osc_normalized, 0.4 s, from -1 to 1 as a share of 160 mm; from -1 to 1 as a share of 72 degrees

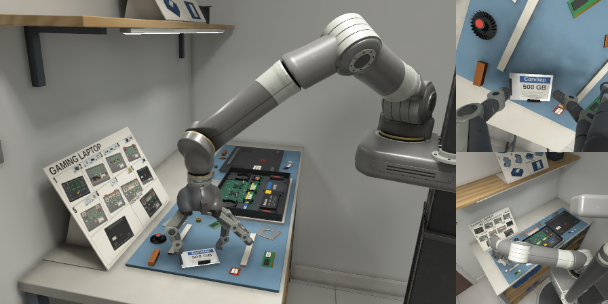R 480 452 57, 0 0 -100, -74 -67 0, 84, tips 0 -55 175, 30 124 157, 0 53 178, -30 125 157. Base. Camera 40 1160 593, 43 -84 -32, -89 -46 2

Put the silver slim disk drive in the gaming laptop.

[-0.001, 0.007, -0.064, -0.005, -0.008, 0.000, -0.11, 0.000, 0.000, 0.000, 0.000, 0.000, 0.000, 0.000, 0.000, 0.000, 0.000, 0.000, 0.000, 0.000, 0.000, 0.000]
